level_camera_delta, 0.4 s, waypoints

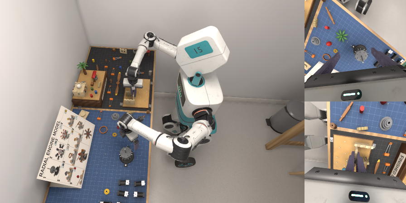R -86 1225 811, 0 100 -1, -100 0 4, 7. L -93 1146 433, 0 100 0, 66 0 -75, 128. Base. Camera 1314, 4 85 53, 100 -4 0

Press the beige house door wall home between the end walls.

R500514502501501499493 L499500500500500500500 B500500500
